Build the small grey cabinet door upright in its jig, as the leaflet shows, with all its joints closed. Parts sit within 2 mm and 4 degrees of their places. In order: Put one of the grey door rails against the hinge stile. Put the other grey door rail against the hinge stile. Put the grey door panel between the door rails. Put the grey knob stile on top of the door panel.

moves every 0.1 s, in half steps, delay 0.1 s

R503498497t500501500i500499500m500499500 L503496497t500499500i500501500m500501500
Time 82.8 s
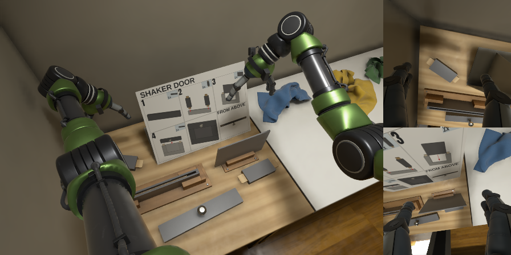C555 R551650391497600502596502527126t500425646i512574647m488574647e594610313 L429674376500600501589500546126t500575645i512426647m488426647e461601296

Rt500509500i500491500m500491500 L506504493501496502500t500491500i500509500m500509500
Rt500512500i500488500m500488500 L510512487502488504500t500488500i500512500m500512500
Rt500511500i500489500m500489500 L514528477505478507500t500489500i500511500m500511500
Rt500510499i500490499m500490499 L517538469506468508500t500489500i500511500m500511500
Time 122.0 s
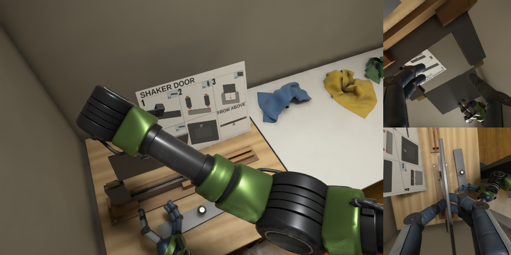C555 R476638331528596500536489407000t500492644i512509646m488508646e544600279 L477686305454497589431439462082t500550646i512451646m488451647e492635208

R503512497
R506512498
R509510501
R507514501
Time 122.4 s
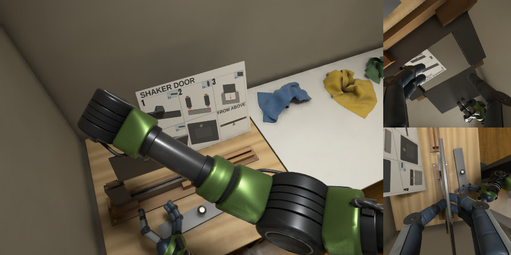C555 R476640331528596500536489407000t500492644i512509646m488508646e544601279 L477686305454497589431439462082t500550646i512451646m488451647e492635208

R506522499
R501534497
R496544495503500497500
R492562492504500494500
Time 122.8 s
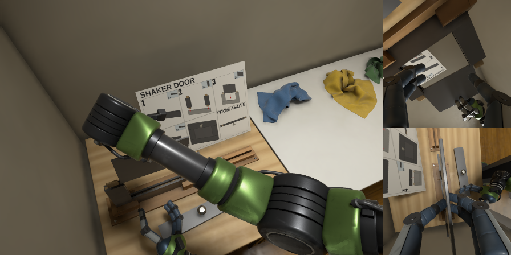C555 R476644331528596500536489407000t500492644i512509646m488508646e545602279 L477686305454497589431439462082t500550646i512451646m488451647e492635208

R492576492503500492500
R495590493
R496594495
R500588496
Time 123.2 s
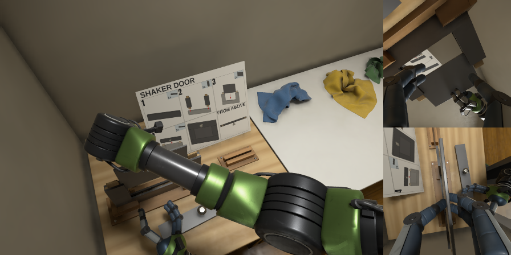C555 R475656331532595501535489407000t500492644i512509646m488508646e542599279 L477686305454497589431439462082t500550646i512451646m488451647e492635208

R501576497
R502556499
R501542497
R503526497
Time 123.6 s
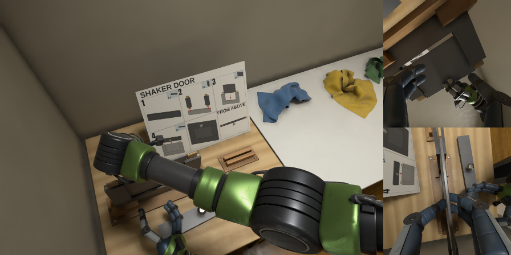C555 R474670330532595501535489407000t500492644i512509646m488508646e540596279 L477686305454497589431439462082t500550646i512451646m488451647e492635208

R503518497
hold
hold
hold
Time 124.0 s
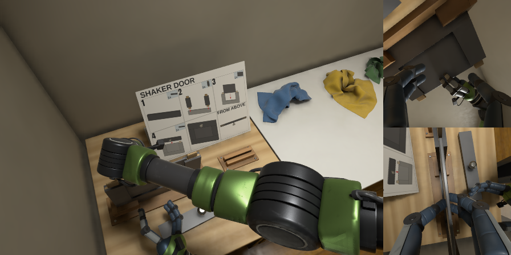C555 R474673330532595501536489407000t500493644i512508646m488508646e538593280 L477686305454497589431439462082t500550646i512451646m488451647e492635208

hold
R504502498t500526485
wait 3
R505500496t500514494i500486494m500486494 Lt500492500i500509500m500508500
R505498496t500500499i500499500m500499500 Lt500497500i500503500m500502500
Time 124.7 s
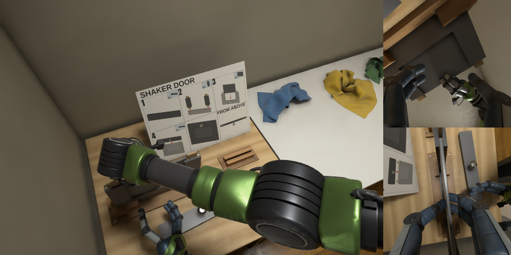C555 R474673330532595501536489407000t500493644i512508646m488508646e538592280 L477686305454497589431439462082t500550646i512451646m488451647e492635209

Rt500499500i500501500m500501500 L505500502495502498500t500486499i500511500m500511500
Rt500498500i500503500m500503500 L509500505489506496500t500495500i500505500m500505500
Rt500497500i500504500m500504500 L515502509481510495500t500495500i500505500
R504498498t500492500i500508500m500508500 L520502511476514495500t500496500i500503500m500503500
